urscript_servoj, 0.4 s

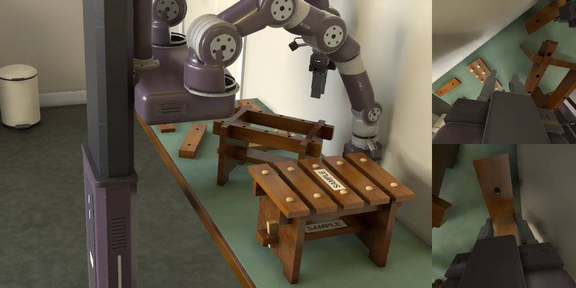R joints -2 60 44 47 0 25 -88, 526 -175 53, 7 1 -100, 100 0 7, 49. L joints -17 46 7 91 0 37 -26, 493 55 244, 0 0 -100, -69 -72 0, 34. Torso joints 843. Base. Camera -400 -1426 842, 33 85 -42, 94 -34 5
servoj([-0.0294, 1.0437, 0.7653, 0.8142, 0.0081, 0.4423, -1.5444]) # right
rq_move(121) # right
servoj([-0.3021, 0.8025, 0.1160, 1.5813, -0.0062, 0.6420, -0.4545]) # left
rq_move(163) # left
set_torso([0.843])
set_base([0.000, 0.000, 0.0000])

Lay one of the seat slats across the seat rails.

servoj([-0.0320, 1.0081, 0.7758, 0.8381, 0.0059, 0.4466, -1.5267]) # right
rq_move(148) # right
servoj([-0.2953, 0.7916, 0.1211, 1.5958, -0.0064, 0.6326, -0.4611]) # left
